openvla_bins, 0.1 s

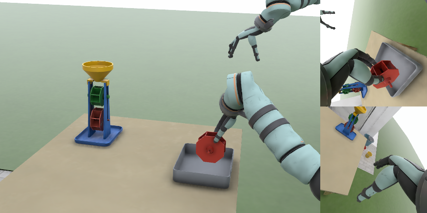R 293 -174 1422, -2 95 31, -85 -18 50, 81, tips 13 -10 103, 18 89 104, 3 90 105. L 159 81 1115, -41 83 39, -28 29 -91, 30, tips 13 -17 104, 17 -60 105, 3 -60 105. Base. Camera 1366, 3 -95 -31

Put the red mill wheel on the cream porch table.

128 128 128 128 128 128 255 128 128 128 128 128 128 128 128 128 130 121 145 128 128 129 48 128 128 128 128 128 128 128 128 128 128 128 128
